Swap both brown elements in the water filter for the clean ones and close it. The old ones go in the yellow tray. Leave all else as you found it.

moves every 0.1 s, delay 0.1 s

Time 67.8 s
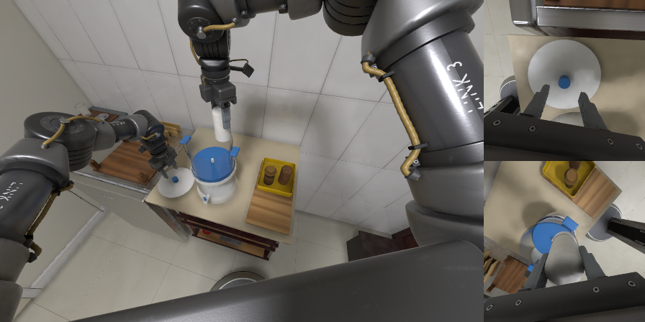C550 R485580362500600499555499416050e537501325 L417664372500600499545501589052e408563319 E490550

R477501514
R489500507
hold
L502499500
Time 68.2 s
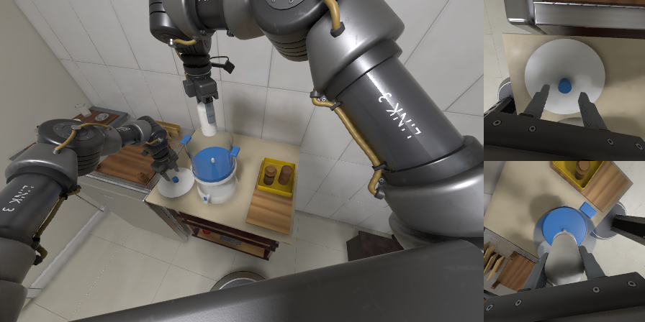C550 R474581369500600500555500416050e521508322 L418667372500600500545500589052e409566319 E490550

hold
hold
hold
R499500499 L499500499
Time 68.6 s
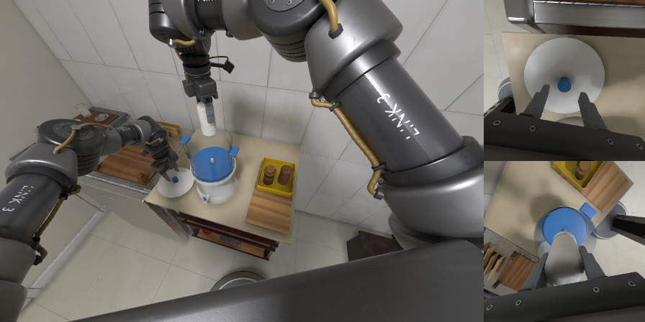C550 R474580369500600500555500416050e520508322 L417667372500600500545500589052e408566319 E490550

L499500499
hold
hold
hold
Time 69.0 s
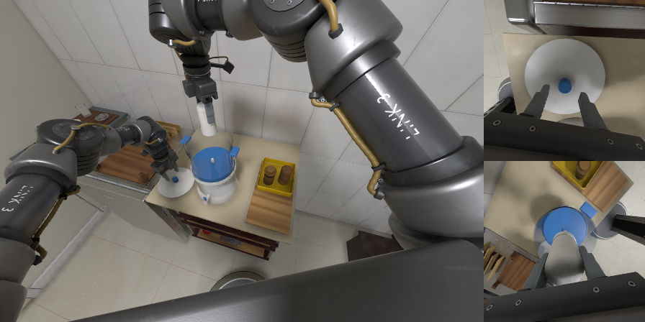C550 R474581369500600500555500416050e520508322 L417667372500600500545500589052e409566319 E490550

hold
R495510496 L500513500
R491522493 L500525500
R492537494 L501530500e515529498
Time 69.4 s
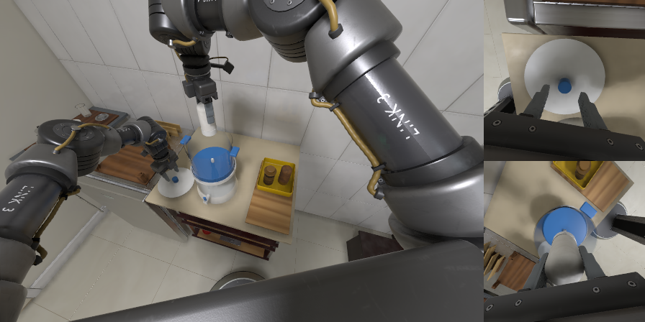C550 R473583368500600500554500416050e520510323 L417670372500600500545500589052e411570319 E490550

R496546498 L501524501e513525497
R499552500 L500515500
R500552500
R501544499
